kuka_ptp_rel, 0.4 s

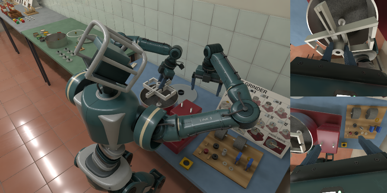R joints 125 57 -97 105 114 -106 40, 399 -270 348, 0 0 -100, 18 -98 0, 110. L joints 119 -1 -107 76 134 -103 28, 381 -18 286, -29 26 -92, -67 -74 0, 30. Torso joints 327. Base. Camera -360 -504 952, 59 48 -65, 60 -80 -4

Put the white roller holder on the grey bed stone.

R: PTP_REL {A1 -0.03, A2 0.08, A3 -0.02, A4 0.12, A5 -0.03, A6 0.06, A7 0.03}
L: PTP_REL {A1 -3.38, A2 -0.58, A3 -3.30, A4 2.41, A5 -2.15, A6 5.53, A7 0.45}
L: GRIP(0.0)
